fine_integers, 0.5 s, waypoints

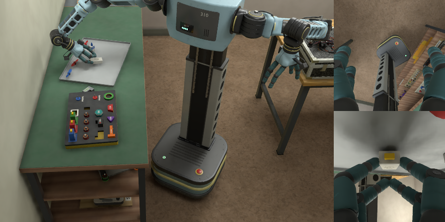R 170 -560 894, -51 52 -69, -72 -70 0, 26, tips 18 -21 131, 19 22 132, -19 6 127, -19 -7 127. L 235 420 1174, 0 0 -100, 80 -60 0, 112, tips 19 66 131, 19 -66 131, -19 -66 131, -19 66 131. Base. Camera 1435 485 2046, -65 -30 -70, -45 89 3
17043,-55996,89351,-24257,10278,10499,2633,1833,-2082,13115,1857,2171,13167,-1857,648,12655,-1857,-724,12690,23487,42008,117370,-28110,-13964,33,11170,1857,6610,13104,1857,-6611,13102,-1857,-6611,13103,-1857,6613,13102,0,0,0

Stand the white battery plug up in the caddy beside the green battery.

25545,-52253,96547,-26401,11834,6310,1162,1833,-922,12750,1857,234,12502,-1857,520,12610,-1857,-598,12554,23426,42036,117378,-28122,-13969,32,11170,1857,6612,13103,1857,-6611,13102,-1857,-6610,13103,-1857,6616,13100,-3,-5,0
